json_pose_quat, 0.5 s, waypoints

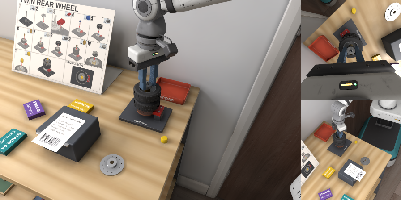R 630 -205 134, 0 0 -100, 67 74 0, 26. Camera 553 304 492, 10 -77 -63, -99 -17 4
{"arm": {"position": [0.630, -0.205, 0.134], "rotation": [0.001, 0.361, 0.933, 0.001], "gripper": 0.026}}

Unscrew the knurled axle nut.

{"arm": {"position": [0.631, -0.205, 0.134], "rotation": [0.004, -0.186, 0.983, 0.000], "gripper": 0.000}}
